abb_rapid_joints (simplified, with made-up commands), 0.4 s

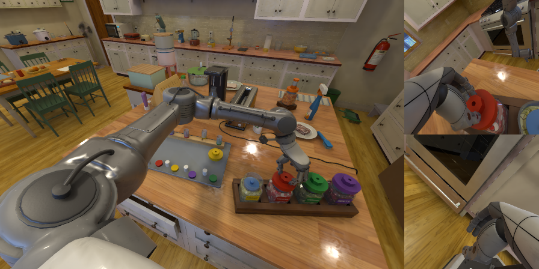R joints 0 17 -75 23 -129 44 4, -20 -319 471, 0 1 -100, -93 -37 0, 30, tips 15 28 134, 25 74 135, 6 74 135, -11 74 131. L joints 74 39 -73 96 105 -56 -41, 601 -12 1088, 0 0 -100, 25 97 0, 30, tips 15 -27 134, 26 -74 135, 7 -72 135, -12 -47 60. Torso joints 892. Base. Head 35 40. Camera 124 48 1600, 63 44 -64, 57 -82 0
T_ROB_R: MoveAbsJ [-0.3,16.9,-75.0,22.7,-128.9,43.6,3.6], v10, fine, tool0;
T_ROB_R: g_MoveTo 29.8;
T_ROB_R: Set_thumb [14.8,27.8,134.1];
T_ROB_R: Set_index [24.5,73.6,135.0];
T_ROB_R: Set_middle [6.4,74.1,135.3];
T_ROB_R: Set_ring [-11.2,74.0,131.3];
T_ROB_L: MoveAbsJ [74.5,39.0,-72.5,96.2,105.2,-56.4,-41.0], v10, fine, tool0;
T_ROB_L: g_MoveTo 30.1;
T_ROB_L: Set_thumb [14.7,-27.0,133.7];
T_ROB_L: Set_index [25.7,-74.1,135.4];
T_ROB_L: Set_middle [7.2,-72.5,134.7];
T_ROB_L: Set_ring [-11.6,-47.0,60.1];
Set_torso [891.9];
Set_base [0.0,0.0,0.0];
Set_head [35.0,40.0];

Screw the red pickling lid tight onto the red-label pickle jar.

T_ROB_R: MoveAbsJ [-0.3,16.4,-74.7,21.6,-128.8,43.2,3.0], v20, fine, tool0;
T_ROB_R: g_MoveTo 29.7;
T_ROB_R: Set_thumb [14.6,27.6,134.1];
T_ROB_R: Set_index [24.7,73.6,134.6];
T_ROB_L: MoveAbsJ [77.8,24.7,-68.1,72.8,117.1,-90.5,-90.7], v300, fine, tool0;
T_ROB_L: g_MoveTo 15.5;
T_ROB_L: Set_thumb [14.7,-65.9,117.7];
T_ROB_L: Set_index [22.2,-50.2,126.6];
T_ROB_L: Set_middle [6.6,-55.5,127.8];
T_ROB_L: Set_ring [-11.1,-46.3,60.4];
Set_torso [893.1];
Set_base [0.0,0.1,0.0];
